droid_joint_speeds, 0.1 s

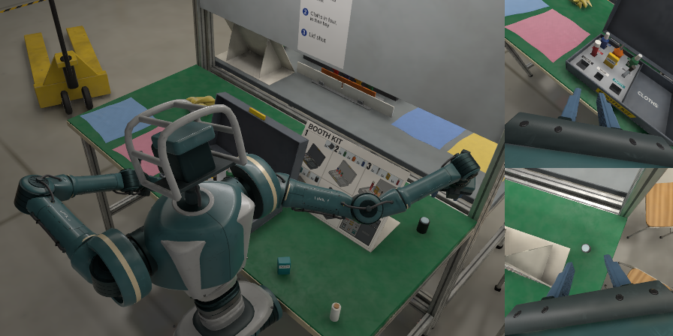R joints 102 146 -53 43 -110 96 -54, -278 -740 1028, 24 -34 -91, -82 -57 0, 56. L joints 102 10 -117 102 -129 25 -116, 450 -145 948, 33 -67 -67, -87 -48 5, 30. Torso joints 391. Base. Camera -687 476 2094, 56 -52 -65, -68 -74 1

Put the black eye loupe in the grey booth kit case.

[0.07, 0.02, -0.05, 0.02, -0.01, -0.04, -0.01, 0.49, 0.00, 0.00, 0.00, 0.00, 0.00, 0.00, 0.00, 0.73, 0.000, 0.000, 0.000, 0.00]
